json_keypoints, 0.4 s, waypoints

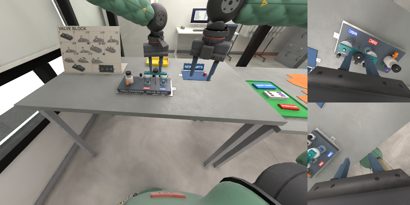R 477 -265 1022, 0 0 -100, -70 -71 0, 56. L 641 -114 980, 0 0 -100, 7 100 0, 37. Camera 141 -17 1228, 71 -12 -69, -17 -99 0
{"right": {"points": [477.1, -265.8, 1141.9, 503.4, -238.3, 1021.9, 450.3, -292.6, 1021.8]}, "left": {"points": [640.9, -113.2, 1100.0, 642.6, -85.0, 979.9, 638.8, -142.1, 980.1]}}

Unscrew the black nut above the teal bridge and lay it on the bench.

{"right": {"points": [476.5, -266.4, 1142.0, 502.8, -239.0, 1022.0, 449.7, -293.3, 1022.0]}, "left": {"points": [639.7, -113.6, 1100.3, 662.9, -96.3, 980.4, 617.4, -131.1, 980.2]}}
